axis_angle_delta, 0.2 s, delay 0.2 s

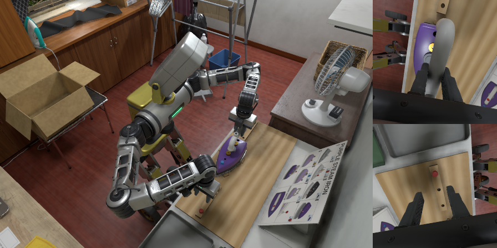R 400 -232 173, 0 0 -100, -100 2 0, 42. L 377 125 195, 0 0 -100, 100 0 0, 24. Base. Camera 602 -630 1065, -39 56 -74, 82 57 0

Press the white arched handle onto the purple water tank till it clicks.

right position: 0.0 0.0 0.0
left position: 0.1 -2.2 -3.7; rotation: -0.87 -0.27 0.41 0.4; gripper: 1.4
base: 0.0 0.0 0.0
